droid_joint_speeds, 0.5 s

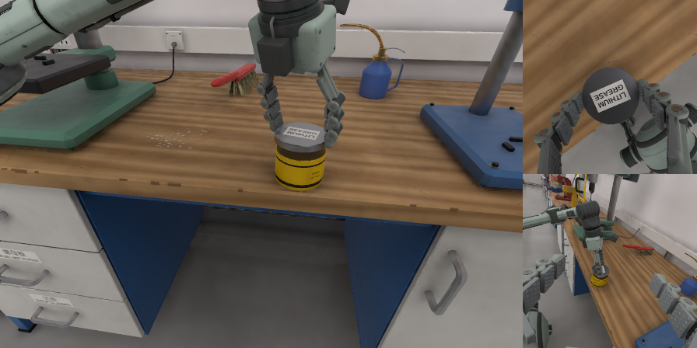R joints 54 49 24 119 -66 95 4, 400 -245 314, 48 85 -21, 87 -49 -1, 116. L joints 99 26 -71 104 -92 98 50, 535 6 90, 30 -15 -94, -45 -89 0, 80. Torso joints 187. Camera 155 13 265, 82 12 -57, 14 -99 0

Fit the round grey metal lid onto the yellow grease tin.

[0.00, 0.00, 0.00, 0.00, 0.00, 0.00, 0.00, 0.00, -0.05, 0.00, -0.04, 0.03, -0.05, -0.04, 0.01, 0.40, 0.000]
